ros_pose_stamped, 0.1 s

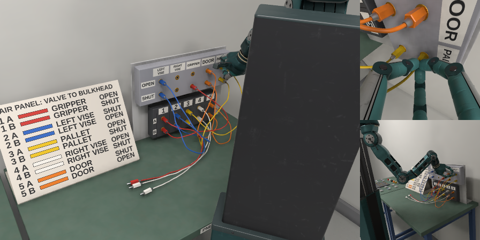R 580 227 267, 73 47 -50, 61 -11 79, 2, tips 0 -10 151, 6 3 150, -10 6 151. Base. Camera -675 62 739, 83 23 -50, 29 -96 5
pose: {position: {x: 0.5800, y: 0.2272, z: 0.2670}, orientation: {x: 0.569, y: 0.652, z: 0.483, w: 0.138}}
gripper: {position: 0.0021}
thumb: {thumb_x: 0.0000, thumb_y: -0.0099, thumb_z: 0.1507}
index: {index_x: 0.0058, index_y: 0.0034, index_z: 0.1496}
middle: {middle_x: -0.0099, middle_y: 0.0057, middle_z: 0.1511}
base: {forward: 0.0000, left: 0.0000, turn_left: 0.000}

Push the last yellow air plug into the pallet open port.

pose: {position: {x: 0.5871, y: 0.2370, z: 0.2651}, orientation: {x: 0.563, y: 0.652, z: 0.488, w: 0.137}}
gripper: {position: 0.0000}
thumb: {thumb_x: 0.0000, thumb_y: -0.0109, thumb_z: 0.1506}
index: {index_x: 0.0068, index_y: 0.0034, index_z: 0.1496}
middle: {middle_x: -0.0069, middle_y: 0.0037, middle_z: 0.1501}
